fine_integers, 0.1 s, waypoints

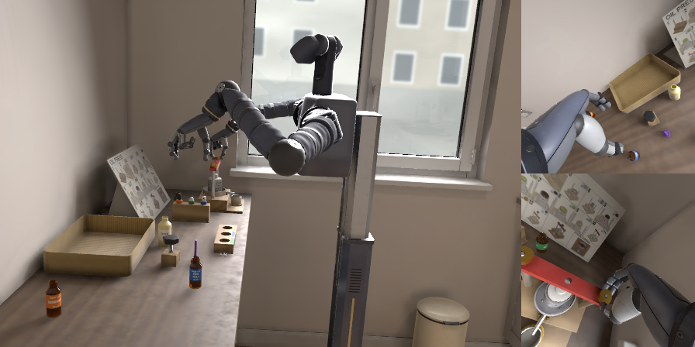R 437 -540 215, 0 0 -100, 99 -13 0, 20, tips 13 29 124, 24 64 125, 6 63 125, -10 41 58, -22 41 52. L 469 290 375, 0 0 -100, -100 0 0, 73, tips 15 -3 125, 24 -91 126, 7 -91 125, -10 -40 66, -22 -39 60. Base. Camera 298 1838 682, -3 -98 -22, -100 1 6
43690,-54007,21468,-23580,-20685,30,1958,1345,2873,12376,2394,6392,12535,558,6269,12490,-1011,4090,5773,-2151,4140,5228,46854,28997,37474,22203,-22159,-31,7283,1498,-281,12469,2402,-9060,12562,664,-9068,12529,-980,-4011,6596,-2151,-3876,5950,0,0,0

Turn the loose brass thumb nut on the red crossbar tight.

43821,-53959,21557,-27939,-14381,95,559,1853,5825,11174,2139,4760,11978,529,4866,11869,-1022,4151,5658,-2126,4186,5128,46883,29018,37457,22181,-22264,47,7346,1506,-225,12465,2399,-9077,12560,661,-9084,12530,-985,-4009,6566,-2128,-3873,5945,6,0,6
